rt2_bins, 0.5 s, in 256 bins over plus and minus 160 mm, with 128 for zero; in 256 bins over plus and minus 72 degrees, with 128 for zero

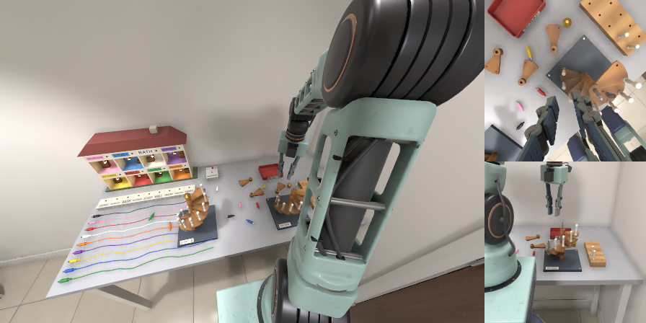R 427 -155 239, 0 1 -100, -51 -86 -1, 24. Base. Camera 2 118 729, 73 -15 -67, -21 -98 0

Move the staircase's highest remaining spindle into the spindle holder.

0 81 65 128 128 128 134 210 128 128 128
